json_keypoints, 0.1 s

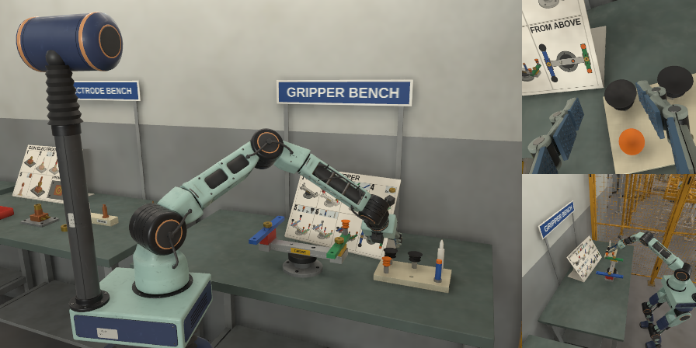R 530 -567 971, 75 -17 -63, -23 -97 -1, 68. Base. Camera -952 -464 1581, 95 20 -25, 20 -98 -3
{"arm": {"points": [439.4, -546.5, 1047.2, 540.2, -524.5, 971.8, 519.6, -610.4, 970.8]}, "base": [0.0, 0.0, 0.000]}

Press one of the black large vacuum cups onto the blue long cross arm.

{"arm": {"points": [443.9, -552.5, 1041.4, 545.3, -532.1, 966.2, 523.9, -617.8, 965.9]}, "base": [0.1, 0.0, 0.000]}
